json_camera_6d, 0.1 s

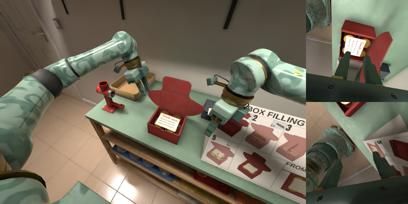R 209 85 412, -9 75 65, 78 -36 52, 65. L -33 -51 562, 35 78 52, 42 -63 65, 28. Base. Head 25 43. Camera 580, 0 -74 -68
{"right": {"position": [0.209, 0.085, 0.412], "rotation": [-0.620, -0.554, 0.556, 0.780, -0.355, 0.516], "gripper": 0.065}, "left": {"position": [-0.033, -0.051, 0.562], "rotation": [-0.837, 0.005, 0.547, 0.422, -0.629, 0.652], "gripper": 0.028}, "base": [0.000, 0.000, 0.000], "head": [0.440, 0.744]}

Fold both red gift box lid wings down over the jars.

{"right": {"position": [0.210, 0.073, 0.403], "rotation": [-0.669, -0.438, 0.601, 0.743, -0.357, 0.566], "gripper": 0.040}, "left": {"position": [-0.020, -0.076, 0.592], "rotation": [-0.863, -0.076, 0.500, 0.432, -0.624, 0.651], "gripper": 0.028}, "base": [0.000, 0.000, 0.000], "head": [0.439, 0.744]}
